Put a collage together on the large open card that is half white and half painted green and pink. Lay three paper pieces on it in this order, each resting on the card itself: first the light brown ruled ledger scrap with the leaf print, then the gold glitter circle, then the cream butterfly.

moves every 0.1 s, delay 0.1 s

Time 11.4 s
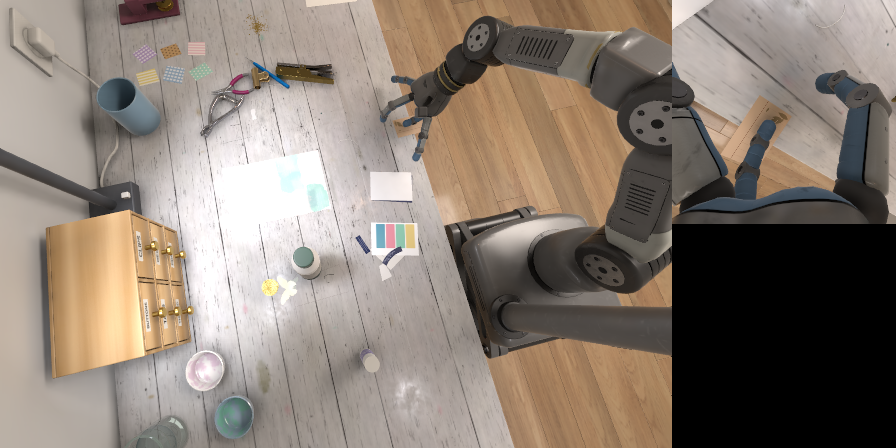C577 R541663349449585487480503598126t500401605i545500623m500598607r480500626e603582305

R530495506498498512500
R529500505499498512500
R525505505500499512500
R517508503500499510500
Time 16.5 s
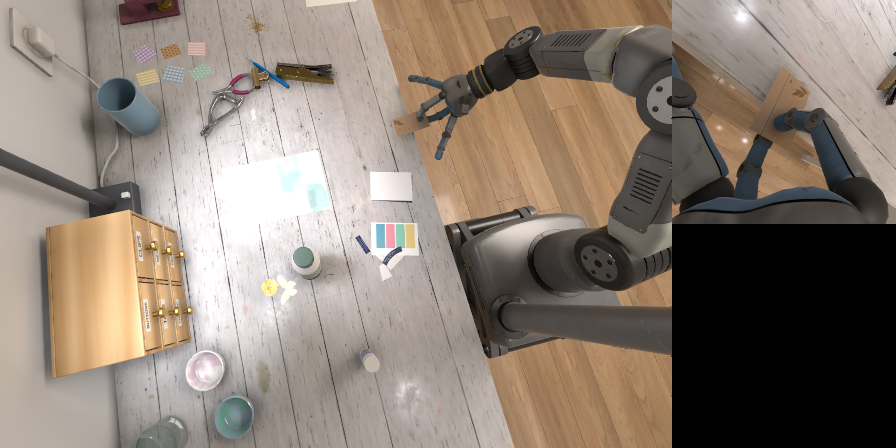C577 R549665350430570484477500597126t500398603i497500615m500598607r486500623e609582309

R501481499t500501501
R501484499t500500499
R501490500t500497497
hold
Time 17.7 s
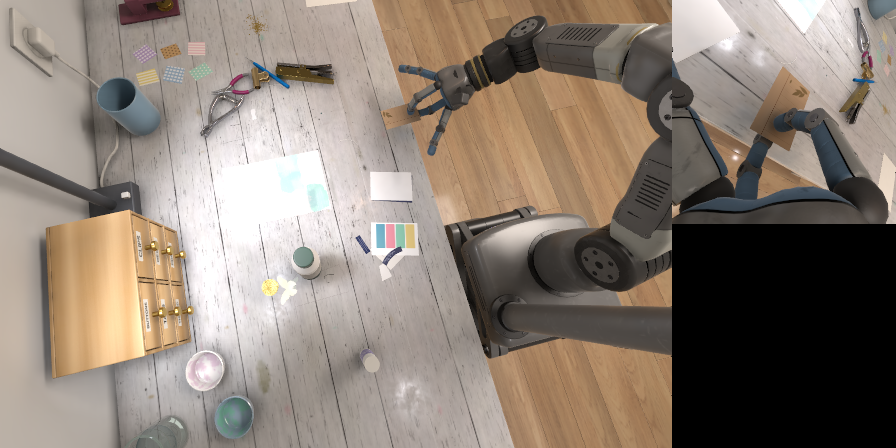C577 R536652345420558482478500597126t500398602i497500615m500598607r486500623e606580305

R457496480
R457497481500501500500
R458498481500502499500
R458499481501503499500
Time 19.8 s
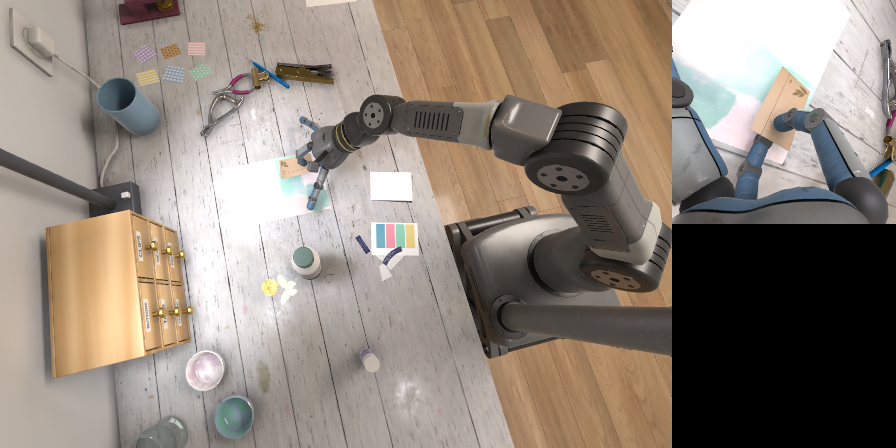C577 R484666323433574494491500600126t500398602i497500615m500598607r486500623e577595296

Ri508500503
hold
Ri507500501
Ri508500502
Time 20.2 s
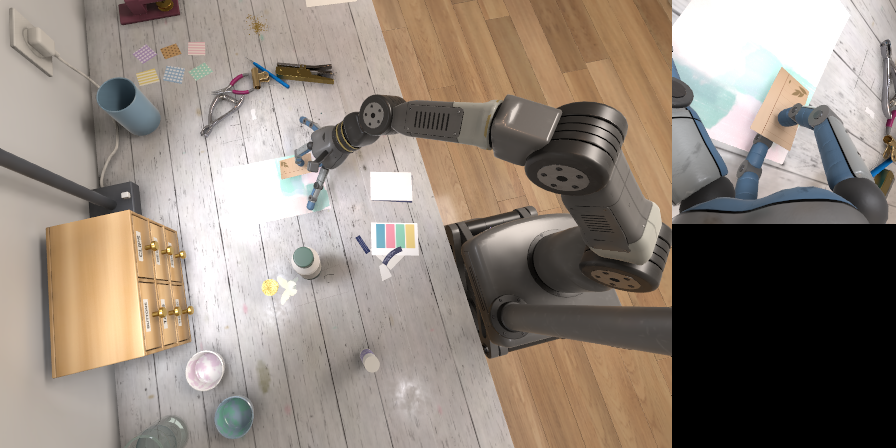C577 R484666323433574494491500600126t500398602i503500618m500598607r486500623e577595296

Ri509500503
Ri510500503
Ri510500503
Ri510500502
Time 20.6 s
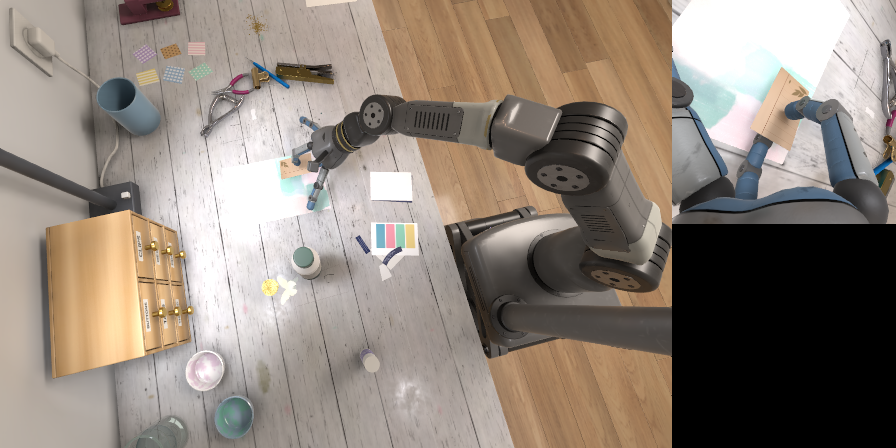C577 R484666323433574494491500600126t500398602i513500621m500598607r486500623e577595296

Ri510500502
Ri510500502
Ri510500501
Ri510500501
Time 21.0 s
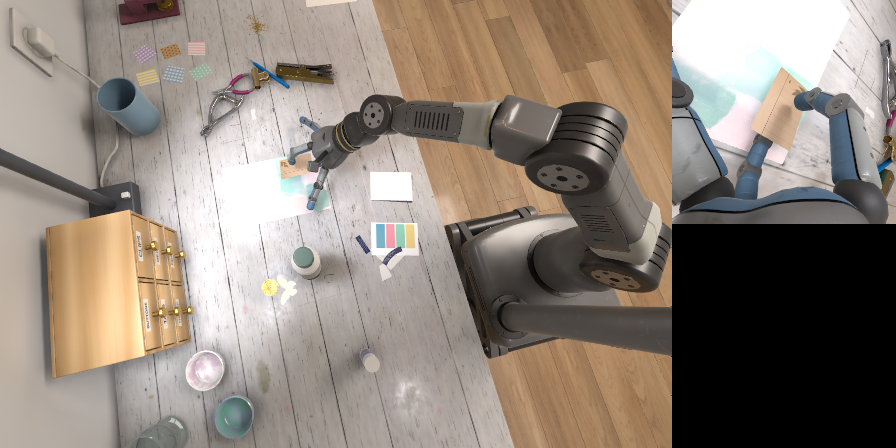C577 R484666323433574494491500600126t500398602i524500623m500598607r486500623e577595296

R504499499i510500501
R508499499i510500500
R512498500i510500500
R515497501500500499500i510500499
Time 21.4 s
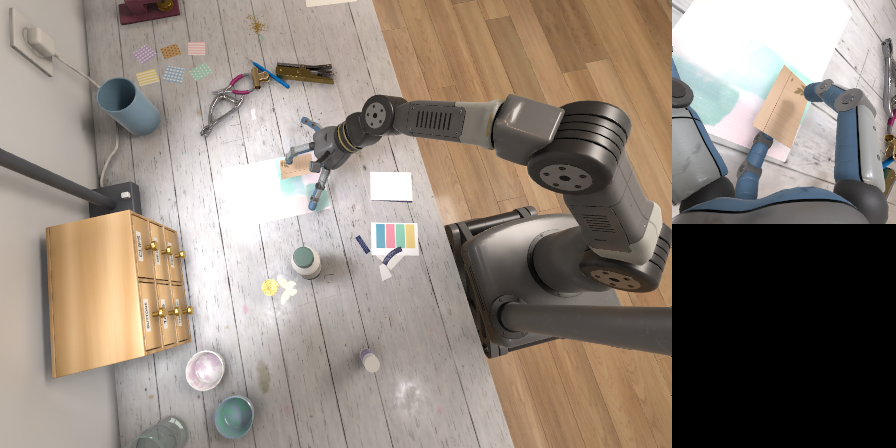C577 R486666323433574494491500600126t500398602i536500624m500598607r486500623e578593296

R518495501
R519491501
R518483501500500501500
R515477500499500501500i501500500
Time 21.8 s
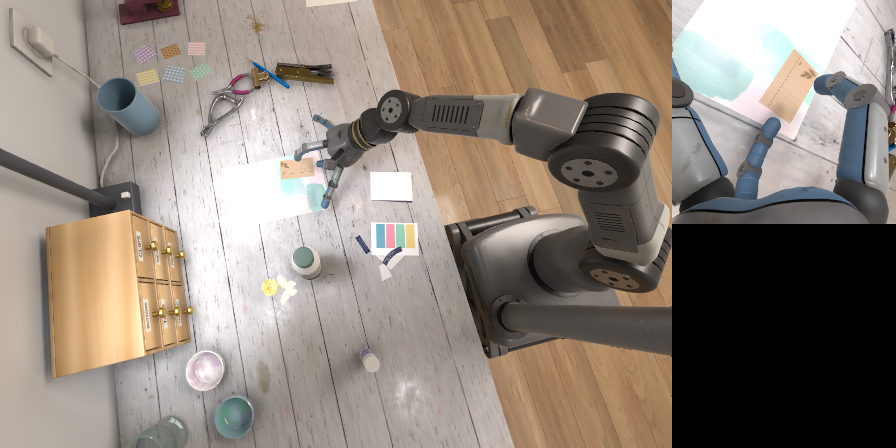C577 R493663324433574494491500600126t500398602i544500623m500598607r486500623e584587295

R504480495494504502500
R492485490488507503500
R486487488485509504500
R486487489485509504500
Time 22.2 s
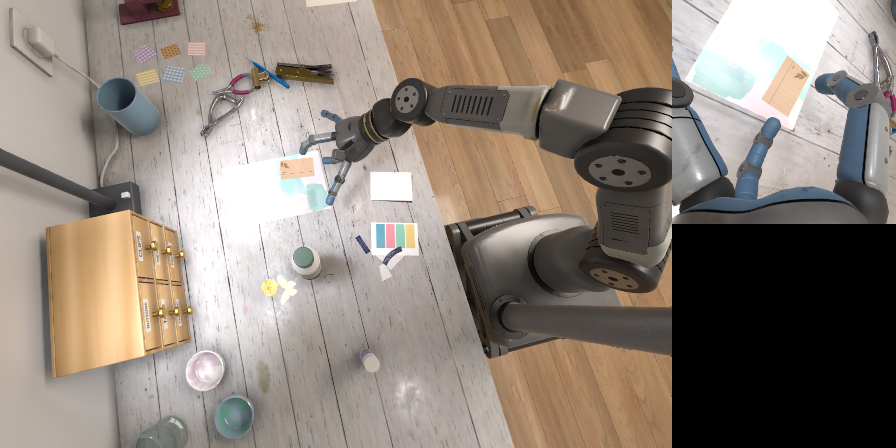C577 R493656321430571490498512599126t500398602i544500623m500598607r486500623e585586294

R487486490485509503500
R487486490485509503500
R487486491484508504500
R488487492484508504500
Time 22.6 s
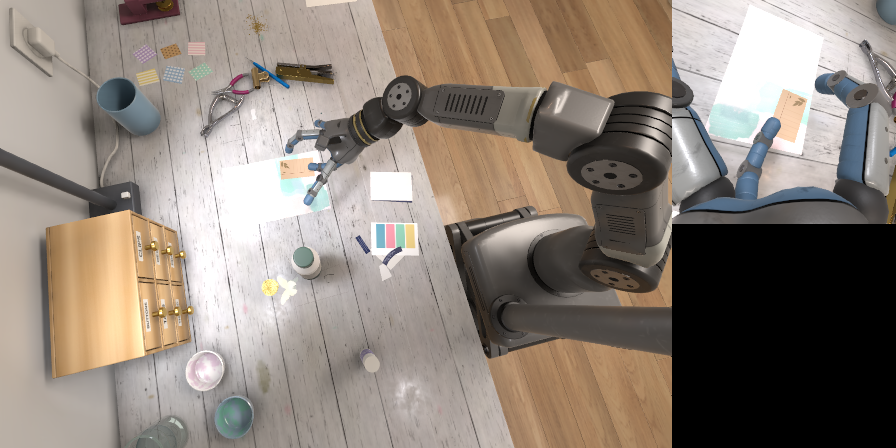C577 R487651317426566485510532594126t500398602i544500623m500598607r486500623e584586294

R489487493485508503500
R489487493485508502500
R489487494484508502500
R489488496484508503500
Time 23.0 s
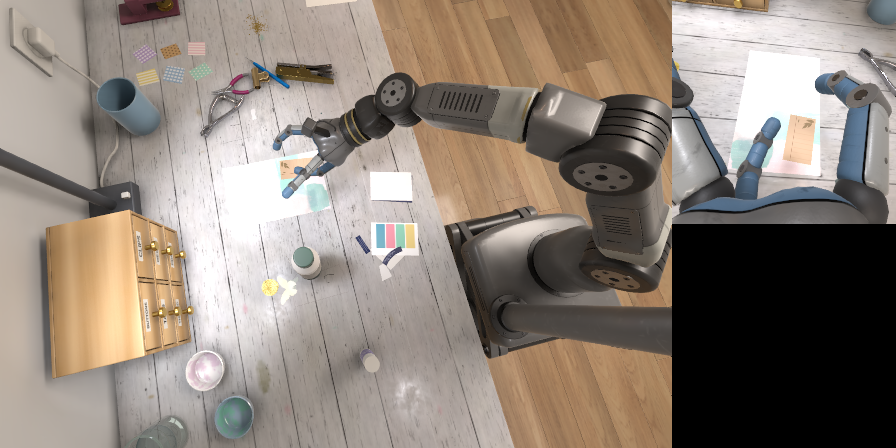C577 R481645313421557479520557580126t500398602i544500623m500598607r486500623e582588294

R490489497484508503500
R490490496484507502500
R490490496484507502500
R491490498483507502500
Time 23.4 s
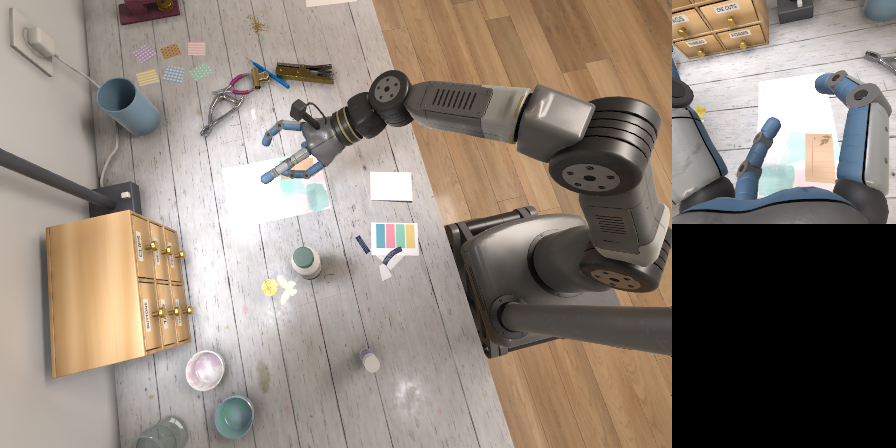C577 R476640312417549475526575560126t500398602i544500623m500598607r486500623e580590295

R491492498483506501500
R491492498484506501500
R491493498484506501500
R491494498483506501500
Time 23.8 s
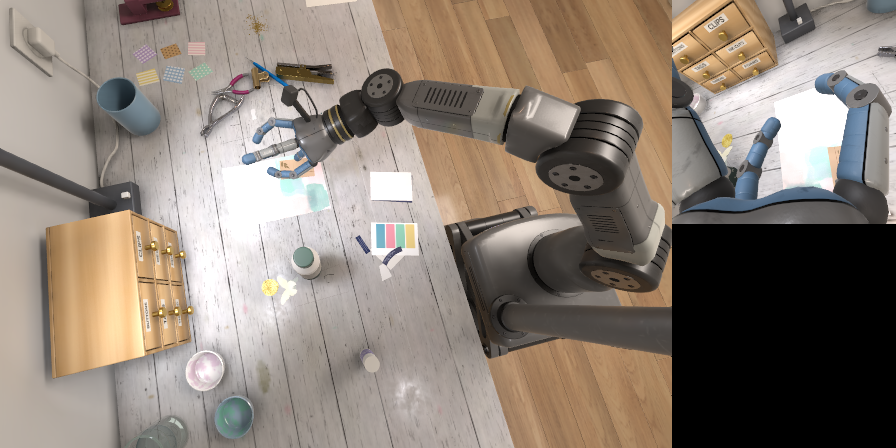C577 R471637311413541472530588536126t500398602i544500623m500598607r486500623e578593296

R491495497483505500500
R492497497483505500500
R492498497483505500500
R491498496483504500500
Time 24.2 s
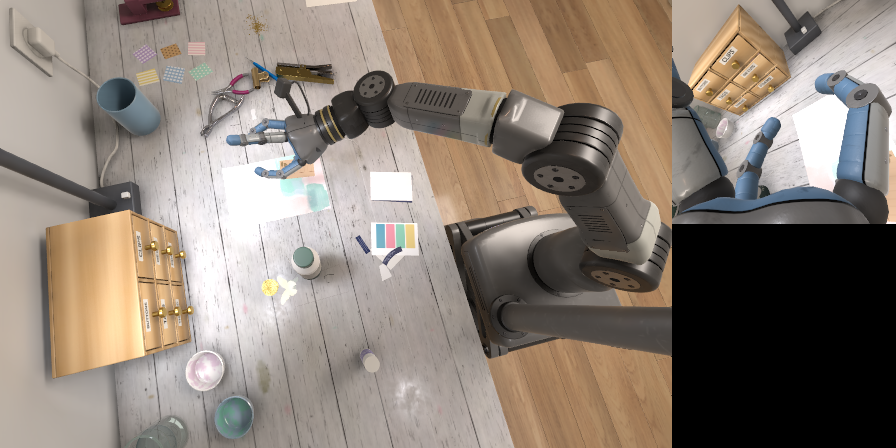C577 R467636310411533469532594509126t500398602i544500623m500598607r486500623e575597297

R491500494483503499500
R491501492482503499500
R491502491482503499500
R491503489483502499500
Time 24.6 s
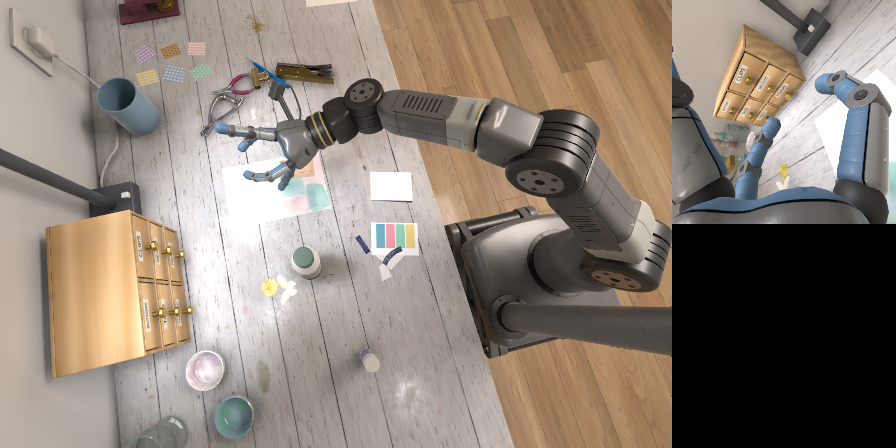C577 R462636307410526465534592482126t500398602i544500623m500598607r486500623e572602297

R490505486483501499500
R489507482482500498500
R489507477482499498500
R488508473483498498500
